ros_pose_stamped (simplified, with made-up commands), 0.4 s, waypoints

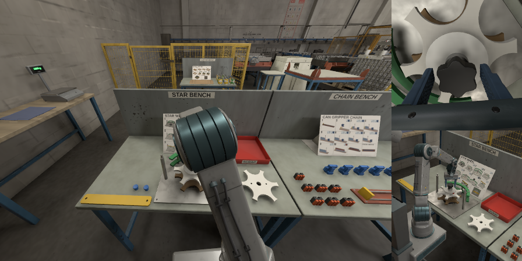R 507 127 154, 0 0 -100, -71 70 0, 65. Base. Camera 12 144 689, 83 -6 -56, -7 -100 0
pose: {position: {x: 0.5070, y: 0.1274, z: 0.1541}, orientation: {x: -0.387, y: 0.922, z: 0.000, w: 0.001}}
gripper: {position: 0.0648}
base: {forward: 0.0000, left: 0.0000, turn_left: 0.000}

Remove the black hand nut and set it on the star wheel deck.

pose: {position: {x: 0.5074, y: 0.1271, z: 0.1541}, orientation: {x: -0.366, y: 0.931, z: 0.000, w: 0.001}}
